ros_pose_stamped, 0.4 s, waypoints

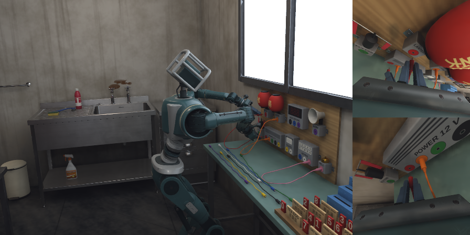R 591 188 81, 76 36 -53, 0 -83 -56, 11. L 599 214 238, 75 -40 -52, -1 -80 60, 12. Base. Camera -369 -1802 717, 19 96 -22, 98 -20 -4
right_pose: {position: {x: 0.5909, y: 0.1879, z: 0.0807}, orientation: {x: -0.867, y: 0.121, z: -0.403, w: 0.265}}
right_gripper: {position: 0.0113}
left_pose: {position: {x: 0.5991, y: 0.2135, z: 0.2376}, orientation: {x: 0.863, y: 0.129, z: 0.394, w: 0.289}}
left_gripper: {position: 0.0116}
base: {forward: 0.0000, left: 0.0000, turn_left: 0.000}

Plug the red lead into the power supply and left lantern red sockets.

right_pose: {position: {x: 0.6020, y: 0.1889, z: 0.0767}, orientation: {x: -0.863, y: 0.124, z: -0.410, w: 0.267}}
right_gripper: {position: 0.0002}
left_pose: {position: {x: 0.6028, y: 0.2122, z: 0.2370}, orientation: {x: 0.860, y: 0.128, z: 0.397, w: 0.294}}
left_gripper: {position: 0.0003}
base: {forward: 0.0000, left: -0.0001, turn_left: 0.000}
